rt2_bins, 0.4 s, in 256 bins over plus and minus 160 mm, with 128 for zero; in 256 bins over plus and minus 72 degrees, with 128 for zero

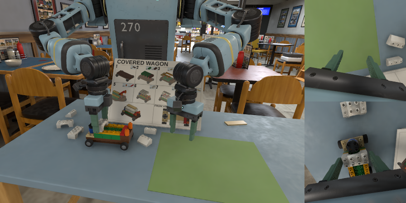R 476 -94 74, -1 0 -100, -100 4 1, 73. L 490 201 66, 1 0 -100, -55 -83 0, 65. Base. Camera 1044 137 401, -92 -7 -37, -9 100 2

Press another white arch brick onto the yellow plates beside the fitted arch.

0 128 128 131 128 128 128 71 128 128 128 128 128 128 103 128 128 128
